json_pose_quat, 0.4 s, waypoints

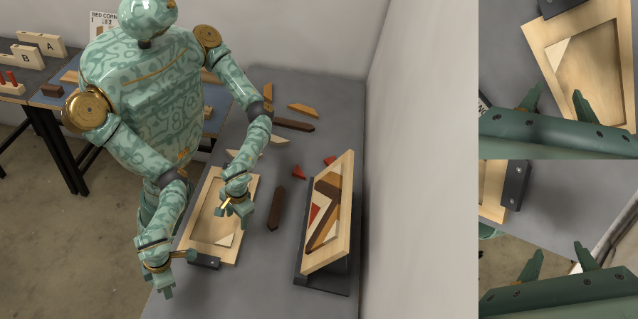R 426 -363 95, -1 0 -100, 89 -45 -1, 60. L 436 -61 69, 1 0 -100, -99 17 -1, 58. Base. Camera 867 -592 1063, -43 54 -72, 78 62 0
{"right": {"position": [0.426, -0.363, 0.095], "rotation": [0.002, -0.852, -0.524, 0.007], "gripper": 0.060}, "left": {"position": [0.436, -0.061, 0.069], "rotation": [0.001, -0.644, 0.765, -0.003], "gripper": 0.058}, "base": [0.000, 0.000, 0.000]}

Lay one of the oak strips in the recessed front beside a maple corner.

{"right": {"position": [0.425, -0.362, 0.095], "rotation": [0.001, -0.852, -0.524, 0.007]}, "left": {"position": [0.403, 0.076, 0.067], "rotation": [-0.003, -0.773, 0.634, 0.002]}}
